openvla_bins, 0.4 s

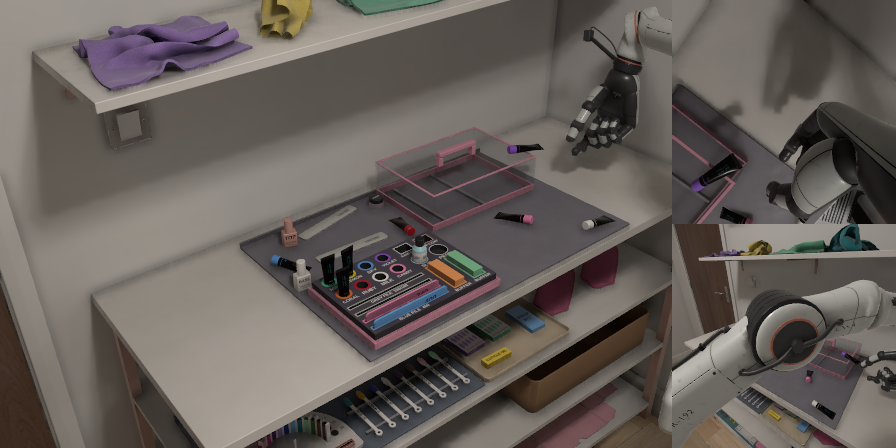R 572 -195 1807, -66 75 -6, 45 46 76, 20, tips 21 38 176, 22 95 178, 9 62 105, -14 57 94, -31 56 84. Base. Camera 931, -5 -85 -52

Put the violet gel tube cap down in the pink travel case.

100 130 148 92 161 216 36 128 128 128 128 128 128 128 128 128 128 128 128 128 128 128 128 128 128
